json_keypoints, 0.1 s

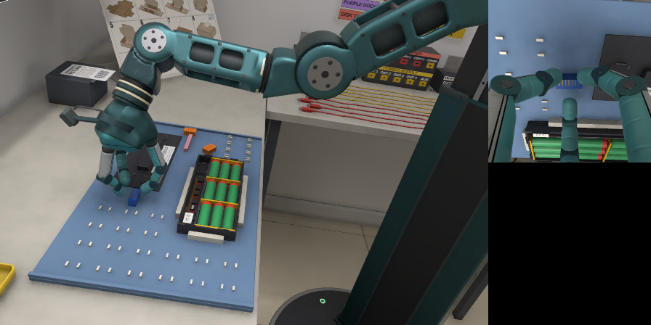R 532 -331 865, 0 0 -100, -94 -35 0, 28, tips 0 -18 152, 16 9 153, -26 15 152. Base. Camera 769 194 1296, -59 -60 -54, -77 62 14
{"arm": {"points": [532.1, -331.4, 984.5, 554.2, -322.8, 864.5, 509.6, -339.3, 864.5], "thumb": [0.0, -18.1, 152.4], "index": [15.9, 9.2, 152.6], "middle": [-25.8, 14.9, 152.2]}, "base": [0.0, 0.0, 0.000]}

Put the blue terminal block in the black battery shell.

{"arm": {"points": [532.1, -330.5, 971.4, 554.3, -321.9, 851.4, 510.0, -338.5, 851.4], "thumb": [0.0, -18.8, 152.5], "index": [15.9, 9.5, 152.7], "middle": [-26.0, 14.5, 152.3]}, "base": [0.1, 0.0, 0.000]}
